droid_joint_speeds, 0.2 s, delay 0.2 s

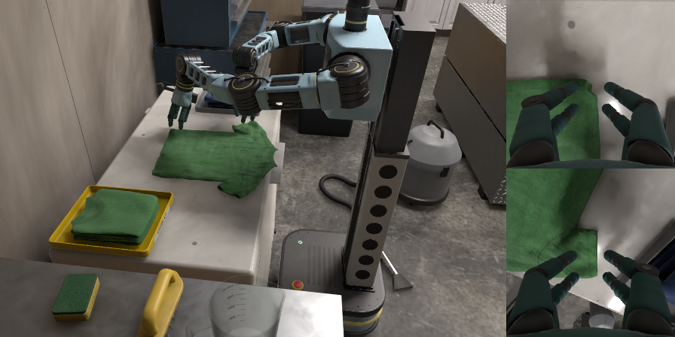R joints 69 38 -80 117 -106 95 -46, 388 -93 49, 0 0 -100, 54 -84 0, 36, tips 19 -26 131, 19 26 131, -19 26 131, -19 -26 131. L joints 75 -4 -76 47 -123 80 -41, 617 -18 48, 26 0 -97, 0 -100 0, 36, tips 19 26 131, 19 -26 131, -19 -26 131, -19 26 131. Torso joints 696. Base. Camera 193 1212 764, 10 -80 -59, -99 -13 1

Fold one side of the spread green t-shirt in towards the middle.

[-0.07, 0.00, -0.07, -0.05, -0.10, -0.09, -0.03, 0.67, 0.000, 0.000, 0.000, 0.000, 0.000, 0.000, 0.000, 0.000, 0.000, 0.000, 0.000, 0.000, -0.06, -0.06, -0.04, -0.13, -0.02, -0.11, -0.03, 0.68, 0.000, 0.000, 0.000, 0.000, 0.000, 0.000, 0.000, 0.000, 0.000, 0.000, 0.000, 0.000, 0.000, 0.000, 0.000, 0.00]
